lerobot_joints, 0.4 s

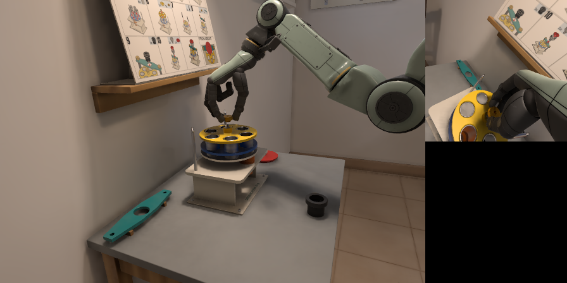R joints 39 24 104 25 -99 -34, 582 -279 223, -1 0 -100, 100 9 -1, 18, tips 19 36 148, 31 73 150, 7 74 149, -14 51 67. Torso joints 657. Camera 500 439 397, 17 -93 -32, -99 -15 -6
{"j1.pos": 39.0, "j2.pos": 23.7, "j3.pos": 104.0, "j4.pos": 25.0, "j5.pos": -98.8, "j6.pos": -33.7, "grip.pos": 16, "thumb_x.pos": 19.0, "thumb_y.pos": 36.3, "thumb_z.pos": 148.3, "index_x.pos": 31.1, "index_y.pos": 73.4, "index_z.pos": 149.8, "middle_x.pos": 7.5, "middle_y.pos": 74.1, "middle_z.pos": 149.3, "ring_x.pos": -13.6, "ring_y.pos": 51.1, "ring_z.pos": 67.1, "t1.pos": 657.0}

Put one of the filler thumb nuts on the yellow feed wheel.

{"j1.pos": 38.8, "j2.pos": 23.3, "j3.pos": 103.5, "j4.pos": 24.5, "j5.pos": -98.1, "j6.pos": -34.0, "grip.pos": 3, "thumb_x.pos": 20.7, "thumb_y.pos": 53.5, "thumb_z.pos": 143.8, "index_x.pos": 29.6, "index_y.pos": 64.5, "index_z.pos": 146.8, "middle_x.pos": 7.3, "middle_y.pos": 67.3, "middle_z.pos": 146.5, "ring_x.pos": -13.6, "ring_y.pos": 51.1, "ring_z.pos": 67.0, "t1.pos": 657.0}
